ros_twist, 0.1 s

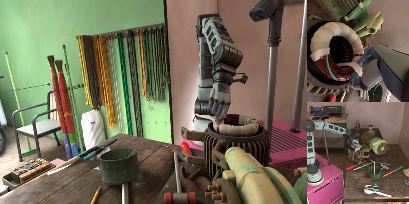R 459 405 192, 21 -18 -96, 38 92 -8, 13, tips 14 22 90, 15 58 91, 5 36 62, -9 34 55, -18 33 50. Camera 780 979 419, -18 -95 -24, -98 20 -7

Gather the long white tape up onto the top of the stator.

twist: {linear: {x: -0.001, y: 0.001, z: 0.000}, angular: {x: 0.00, y: 0.00, z: 0.00}}
gripper: {position: 0.008}
thumb: {thumb_x: 0.003, thumb_y: 0.026, thumb_z: -0.003}
index: {index_x: 0.000, index_y: -0.026, index_z: 0.000}
middle: {middle_x: 0.000, middle_y: 0.000, middle_z: 0.000}
ring: {ring_x: 0.000, ring_y: 0.000, ring_z: 0.000}
little: {little_x: 0.000, little_y: 0.000, little_z: 0.000}
